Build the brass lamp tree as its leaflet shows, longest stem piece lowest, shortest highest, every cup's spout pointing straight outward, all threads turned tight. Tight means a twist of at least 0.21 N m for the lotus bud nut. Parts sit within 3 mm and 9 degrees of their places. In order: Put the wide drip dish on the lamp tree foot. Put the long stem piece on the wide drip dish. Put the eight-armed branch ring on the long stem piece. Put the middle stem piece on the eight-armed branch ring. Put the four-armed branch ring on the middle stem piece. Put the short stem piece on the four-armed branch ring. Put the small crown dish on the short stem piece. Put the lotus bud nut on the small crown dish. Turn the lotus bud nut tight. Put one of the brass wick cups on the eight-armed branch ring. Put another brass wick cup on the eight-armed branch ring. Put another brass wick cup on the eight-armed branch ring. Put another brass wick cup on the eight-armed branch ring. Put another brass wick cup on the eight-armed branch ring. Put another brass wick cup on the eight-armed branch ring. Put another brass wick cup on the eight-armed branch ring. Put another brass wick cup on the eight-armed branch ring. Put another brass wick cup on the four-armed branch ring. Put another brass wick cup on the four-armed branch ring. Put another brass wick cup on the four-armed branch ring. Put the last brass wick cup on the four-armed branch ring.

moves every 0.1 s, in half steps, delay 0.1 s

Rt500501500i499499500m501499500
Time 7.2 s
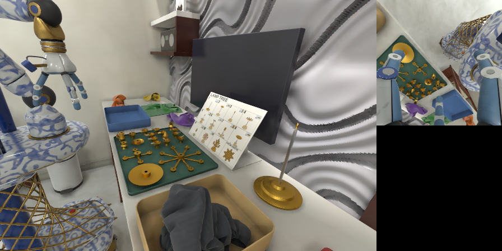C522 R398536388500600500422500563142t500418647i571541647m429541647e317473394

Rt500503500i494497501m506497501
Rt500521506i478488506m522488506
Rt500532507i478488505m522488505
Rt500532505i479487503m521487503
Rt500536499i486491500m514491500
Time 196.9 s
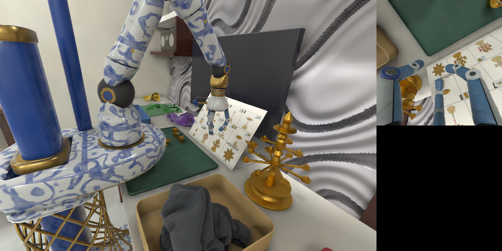C522 R525572424502600502551497586043t500457647i520512647m480512647e479451388

R400532571501492503500
R398532571499492502500
R399532573499490502500
R399532573499490502500
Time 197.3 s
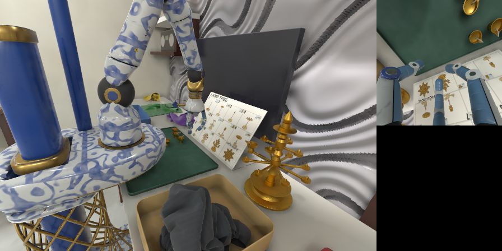C522 R503579439502600502545498589043t500457647i520512647m480512647e476451398

R400532571499492502500
R398534571501492503500
R400534571501492503500e495520569
R400534569499490502500
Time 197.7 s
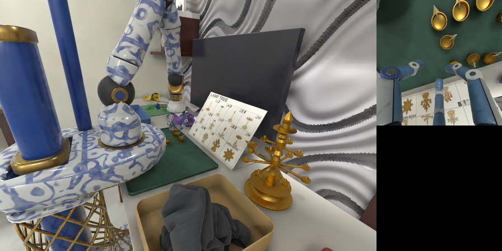C522 R480587455501600501540499592043t500457647i520512647m480512647e474454413

R400534571499490502500
R398534569499492502500
R404534565501492503500
R417532559501492503500
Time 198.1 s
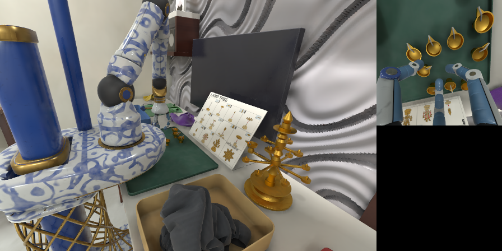C522 R458594470500600500534500594043t500457647i520512647m480512647e467461432

R439524544502494501500
R461516527502496501500
R482506512
hold
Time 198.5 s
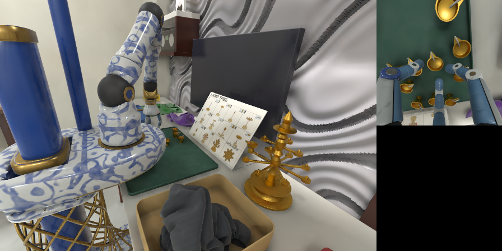C522 R448598477500600500531500595043t500457647i520512647m480512647e462465439

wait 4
R500500500
hold
hold
R501506498
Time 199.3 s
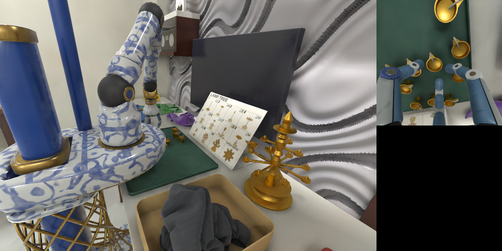C522 R448598477500600500530500595043t500457647i520512647m480512647e462465439

R501514498
R500522500
R500526500
R500526500
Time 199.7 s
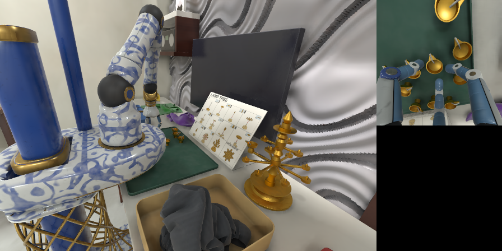C522 R448602477500600500530500595043t500457647i520512647m480512647e461468442

R500522500
R501514498
R500508500
hold
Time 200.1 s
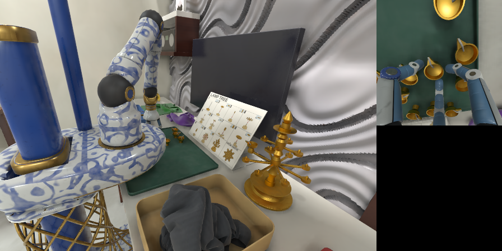C522 R448606476500600500530500595043t500457647i520512647m480512647e461470445

R500500500
hold
hold
Rt500509500i492495500m508495500
hold
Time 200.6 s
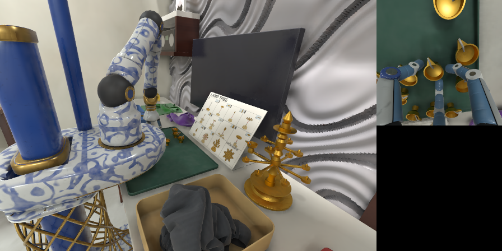C522 R448607477500600500530500595040t500459647i518511647m481511647e460470445

hold
Rt500507499i494496498m507496498
Rt500511499i491494497m510494497
Rt500514498i489493495m512492495
Rt500516496i487491493m514490493
Rt500518495i485489491m515488491
Rt500520493i485488490m515487490
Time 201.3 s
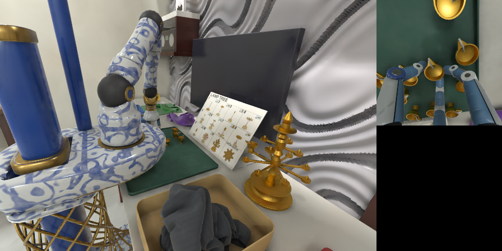C522 R448607476500600500530500595030t500464648i514509648m487509648e461470445

hold
hold
R503480499
R506458496
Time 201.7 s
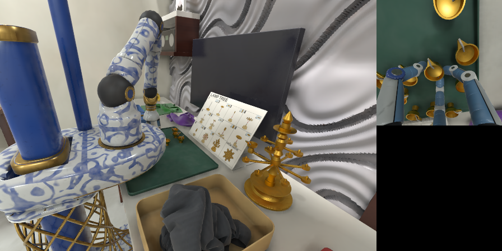C522 R448605477500600500531500595029t500464647i513509648m487510648e461469444

R519442484498504499500
R537436472497508501500
R561442451497512503500
R581452434497516503500
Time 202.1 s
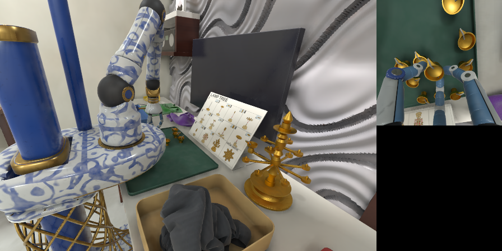C522 R457592470499600499536501593029t500464647i513509648m487510648e466459430

R589462424496516500500
R591468420496516500500
R592472419495516502500
R592476417495516502500
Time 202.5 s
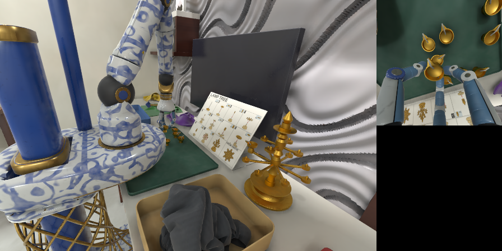C522 R477585453498600497547504588029t500464647i513509648m487510648e472453412

R592476419497516501500
R592476417498518499500
R591478414498518499500
R590478416499516497500
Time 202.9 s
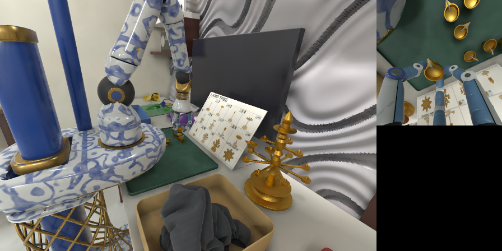C522 R497580435496600497558505581029t500464647i513509648m487510648e474450399

R589478413499516497500e506496448
R589476415501516498500
R589478413501516498500
R591478414499516497500
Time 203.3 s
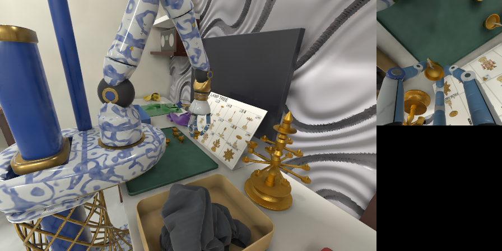C522 R517575416496600499568503574029t500464647i513509648m487510648e476450388

R591478414500516496500
R589480413500516496500
R589480413501516498500
R590480416501516498500
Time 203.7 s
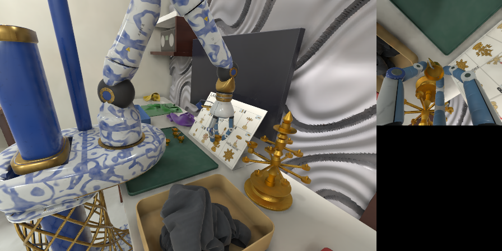C522 R537570398497600500576502565029t500464647i513509648m487510648e481452380

R585484420500514496500
R574488429500512496500
R556492447499510497500
R537496468
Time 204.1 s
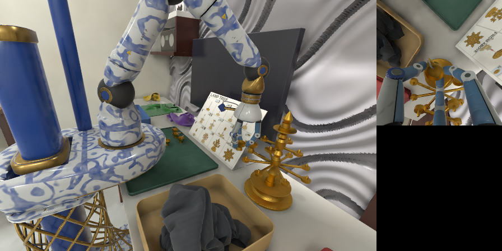C522 R554567382499600501582500557029t500464647i513509648m487510648e488457374

R517498485499502497500
hold
hold
hold
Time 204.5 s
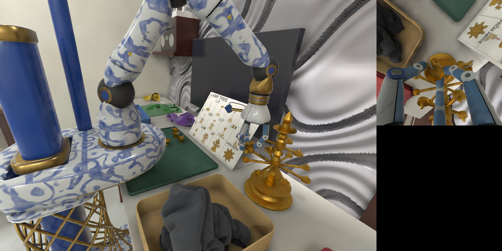C522 R555567381500600501582500557029t500464647i513509648m487510648e489458373

hold
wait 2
R501502498500502500500
R502504496498504499500
R504510495498504499500
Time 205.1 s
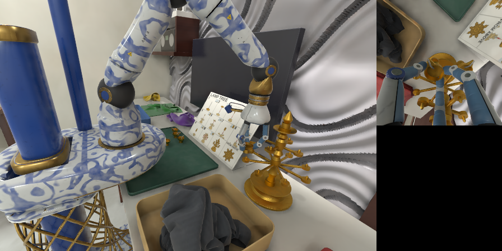C522 R555567380500600500583500556029t500464647i513509648m487510648e489458373

R504516495498504499500
R502518496
R501516498498502499500
R500514500
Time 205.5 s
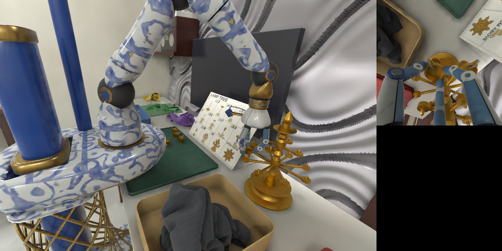C522 R556571379501600499584500554029t500464647i513509648m487510648e491460373

R499514502
R500510500
R500506500
hold
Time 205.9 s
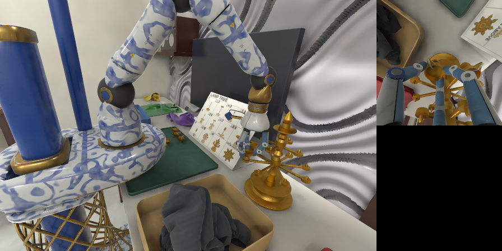C522 R556573379501600499585500553029t500464647i513509647m487510648e492461373

hold
hold
Rt500485499i508505500m492505500
Rt500478498i510506499m490506499
Rt500477498
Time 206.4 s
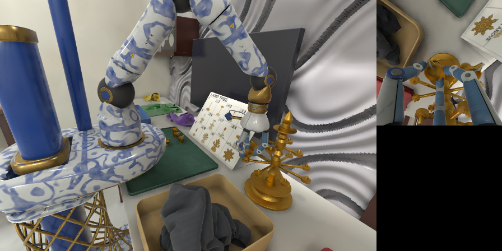C522 R556573380501600499585500553036t500458647i515510647m485510647e492460373

Rt500492499i505503500m495503500
Rt500508501i500499500m500499500
Rt500513501i498498500m502497500
Rt500511501
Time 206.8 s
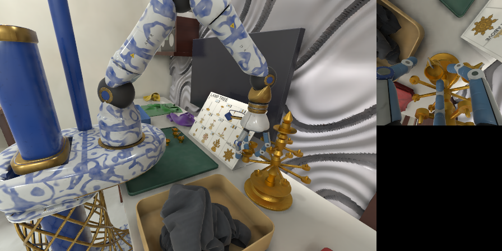C522 R556573379501600499585500553052t500449646i522513647m479514647e492460373

hold
Ri499499500
hold
hold
R500486500
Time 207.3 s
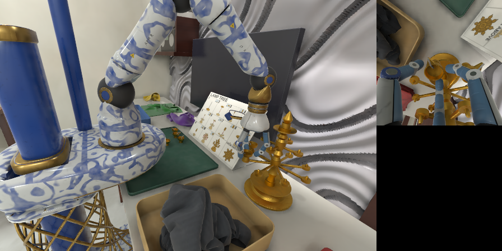C522 R556573379501600499584500553044t500457647i520512647m480512647e492460373

R497470501
R489460506
R478460517500498500500
R457474536500494500500
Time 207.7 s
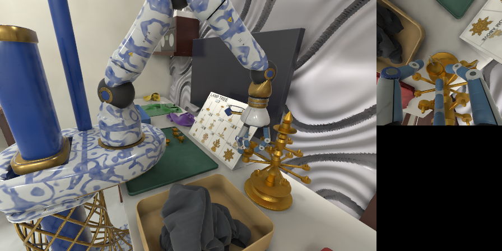C522 R554567381501600499584500554044t500457647i520511647m480512647e487456375

R436492556499490502500
R421508571500486504500
R417518581500484504500
R417526583498484504500e475486524
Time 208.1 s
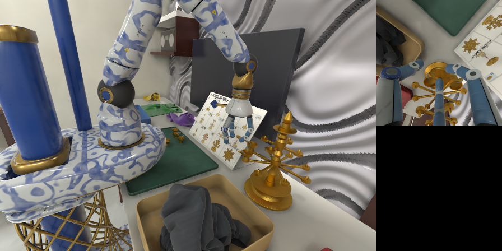C522 R539566393500600499579501561044t500457647i520511647m480512647e478451381

R414530584498482504500
R415532582500482504500
R417532583500482504500
R417534583498482504500
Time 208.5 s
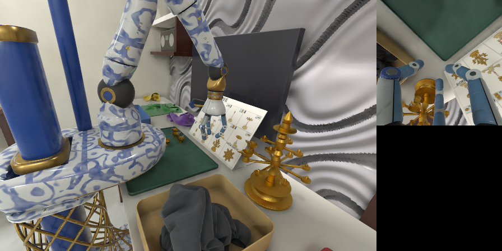C522 R520573411499600497570503571044t500457647i520511647m480512647e475449388

R417534583498482504500
R417532583498482504500
R417532583500482504500
R415534582501480503500
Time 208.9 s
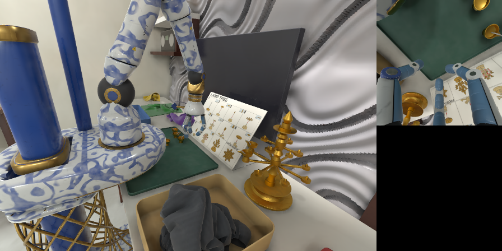C522 R502581429497600494560506580044t500457647i520511647m480512647e476451399

R415534580501480503500
R414534579501482503500
R413536577502484501500
R410536573504484500500
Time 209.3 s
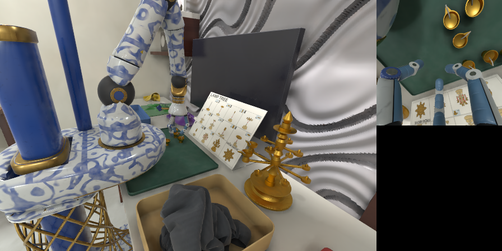C522 R482588447497600494548507588044t500457647i520511647m480512647e475455415

R409534569506484500500
R411532559507486499500e468522567
R416528546507490499500
R437522528507494499500
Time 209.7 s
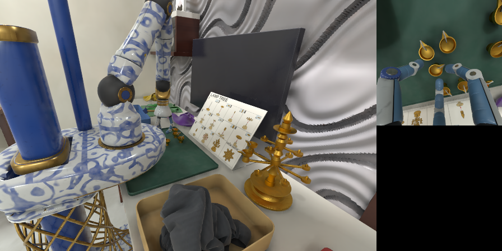C522 R463596461499600497538503593044t500457647i520511647m480512647e468460430

R459514516
R480506507504498500500
hold
hold
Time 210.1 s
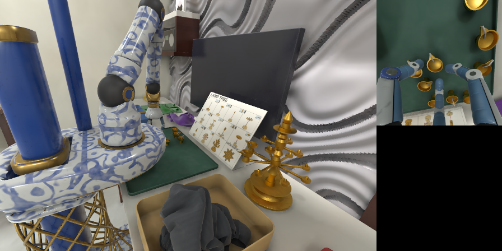C522 R455599464500600500536500593044t500457647i520511647m480512647e463461434

hold
hold
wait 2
R500504500500498500500
R502512501500494500500
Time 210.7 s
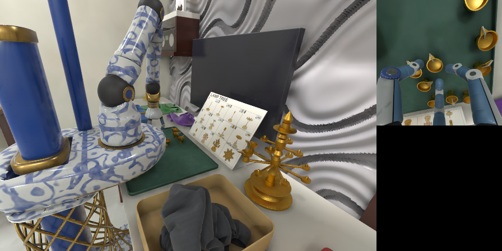C522 R455599464500600500535500594044t500457647i520511647m480512647e463461434

R502520501500492500500
R501526498500492500500
R500524500
R502520501
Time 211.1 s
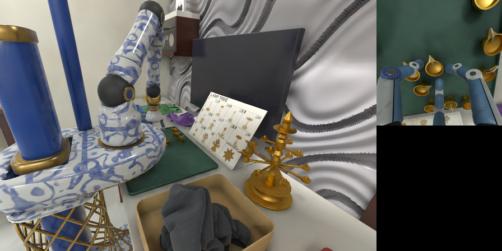C522 R455604464500600500530500595044t500457647i520511647m480512647e462465439

R500514500500500500500
R501508498
R500502500
hold
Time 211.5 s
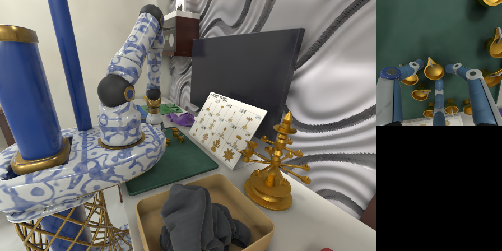C522 R455606464500600500530500595044t500457647i520511647m480512647e462466441

R500500500
hold
Rt500509500i492495500m508495500
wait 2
Rt500507499i494496499m505497499
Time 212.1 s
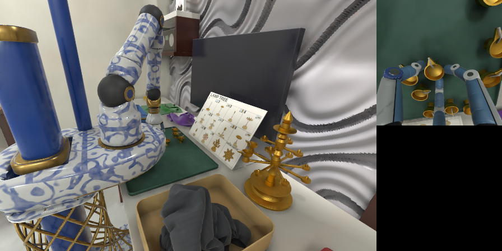C522 R455606464500600500530500595033t500462647i515509648m485509648e462466441

Rt500510498i491494498m508495497
Rt500514497i489492496m510493495
Rt500516496i487490494m512491493
Rt500518494i486489491m513489491
Rt500520493i487488491m514488490
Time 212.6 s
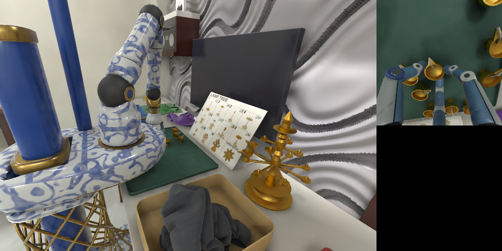C522 R455606464500600500530500595030t500464647i513509649m486509648e462466441

hold
hold
R500486500
R504468500
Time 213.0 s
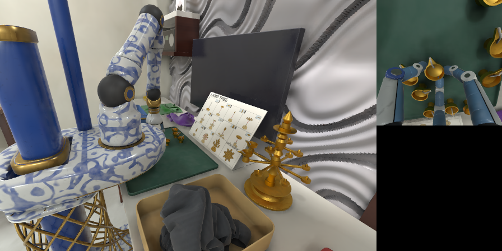C522 R455606464500600500530500595029t500464647i513510648m487509647e462465440

R519454497497506501500
R539444494497516503500
R567444480497528501500
R588448465497540501500
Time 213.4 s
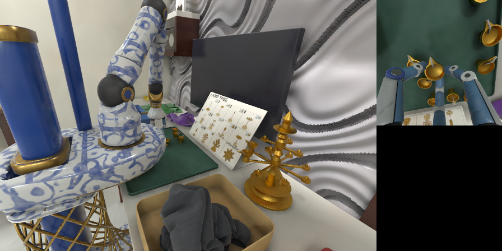C522 R461595463499600499538501592029t500464647i513510648m487509647e469459427

R599456454497546501500
R603464449497548501500
R602468447498550499500
R603470445498550499500
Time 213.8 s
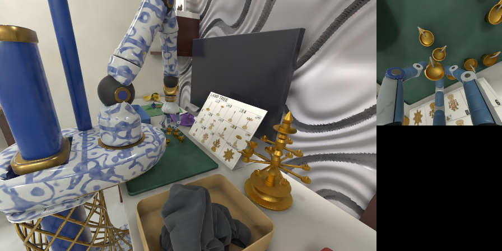C522 R483586453498600498568503573029t500464647i513510648m487509647e475454411

R601470442500550500500
R603470443500550500500
R603470445498550499500
R603472443498552499500
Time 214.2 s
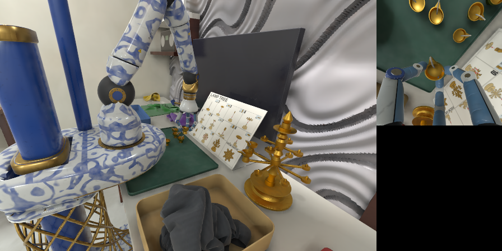C522 R506579440496600499591504542029t500464647i513510648m487509647e478452401

R601472442498550499500
R601472442498550499500
R601472442499550497500
R601472444499550497500
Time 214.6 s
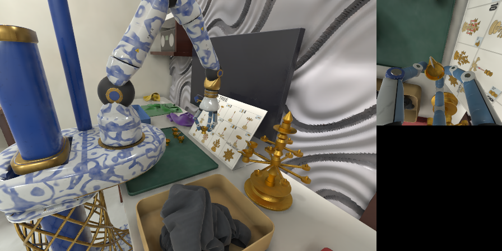C522 R528573428496600500600504504029t500464647i513510648m487509647e483454396

R601474444498550499500
R603474443498550499500e542524482
R603474443499552497500
R601476442499552497500
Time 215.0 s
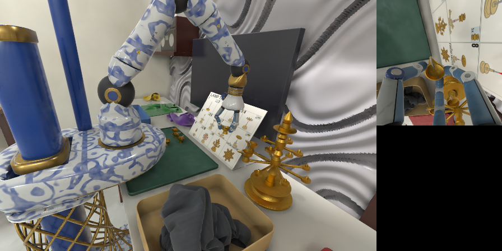C522 R551567416496600501594504466029t500464647i513510648m487509647e492459392

R601482444499552497500
R603490445499552497500
R595502446499548497500
R580514453497544497500
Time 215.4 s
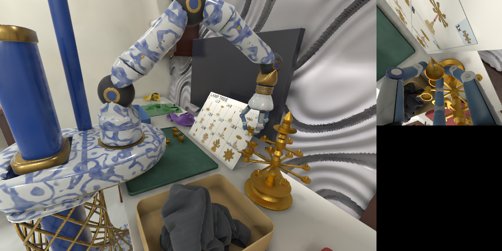C522 R574564404497600502573504432029t500465647i513510648m487509647e504470391

R557516465496532494500
R535514478498520495500
R515508489
hold
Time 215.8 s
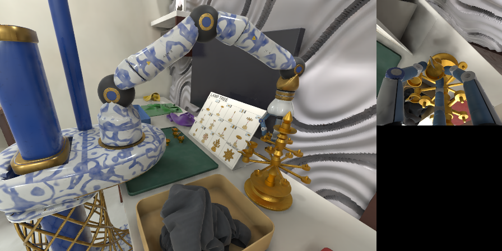C522 R585567397499600501557502418029t500465647i513510648m487509647e510477390

hold
hold
hold
hold
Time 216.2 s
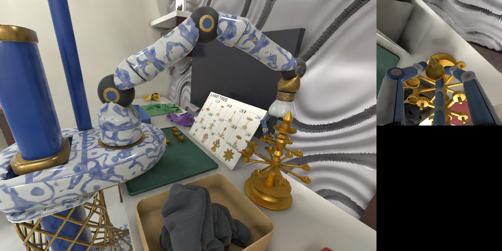C522 R585567396499600501557501418029t500465647i513510648m487509647e510477390

hold
R498502499501498498500
R494504498502496494500
R493508495503494493500
R493512495503494493500
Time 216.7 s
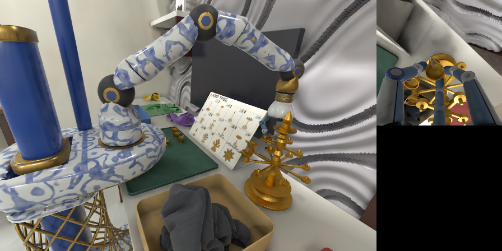C522 R585568396503600502559500420029t500465647i513510648m487509647e508475389

R495516496
R496516498501498498500
R497516501
R497514501
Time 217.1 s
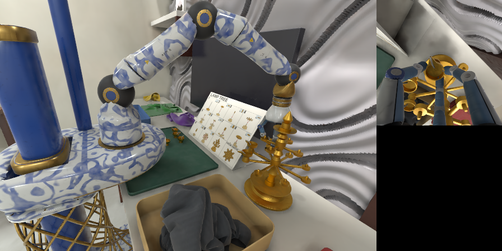C522 R584572396505600503561500421029t500465647i513510648m487509647e508474388

R500510500
R500506500
hold
hold
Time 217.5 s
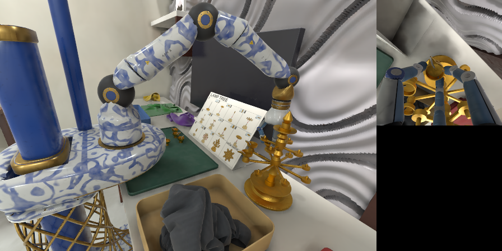C522 R584574396505600503561500421029t500465647i513510648m487509647e508475389

Rt500489500i504502500m494503500
Rt500481499i507504500m490506500
Rt500477497i509506500m490506499
Rt500490499i506504501m493504501
Rt500505501i501500500m500500501
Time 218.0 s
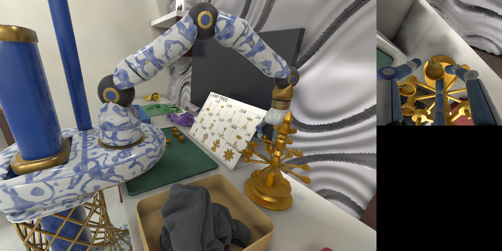C522 R584574396505600503561500421054t500445645i520514648m479513646e508475389

Rt500512502i499497499m502498501
Rt500510501
Rm502498499
hold
